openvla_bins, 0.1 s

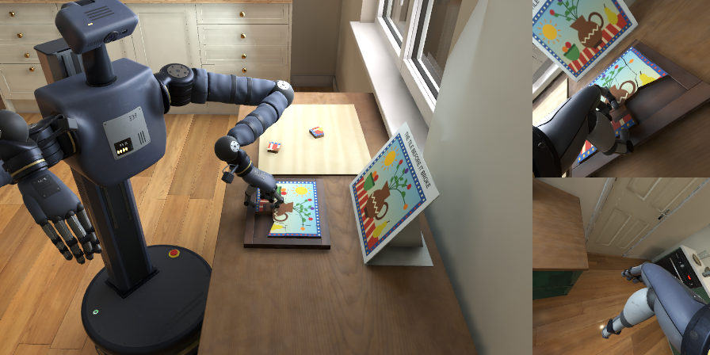R -358 108 814, 1 79 61, 77 39 -51, 96, tips 15 -12 123, 21 106 124, 4 106 125, -13 107 122, -28 104 102. L -9 93 1309, -1 81 59, -99 -7 9, 25, tips 16 -19 107, 17 -74 108, 6 -45 62, -10 -43 56, -22 -42 50. Base. Camera 891, -1 -79 -61

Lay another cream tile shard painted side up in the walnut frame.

128 128 128 128 128 128 255 128 128 128 128 128 128 128 128 128 128 128 128 128 128 128 128 128 128 128 128 128 74 128 128 128 128 128 128 128 128 128 128 128 128 128 128 128 128 128 128
